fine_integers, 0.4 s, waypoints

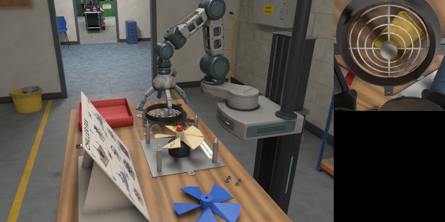R 414 -103 88, 0 0 -100, 0 100 0, 160, tips 0 -111 146, 111 0 146, 0 111 146, -111 0 145. Base. Camera 723 1159 597, -23 -90 -38, -97 25 -1
41359,-10347,8844,4,31397,8,16040,0,-11126,14567,11107,0,14564,0,11092,14590,-11140,0,14550,0,0,0

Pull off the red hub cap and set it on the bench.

41335,-10162,10062,2,31408,9,16040,0,-9891,15395,9889,0,15385,0,9878,15407,-9911,0,15372,4,1,3
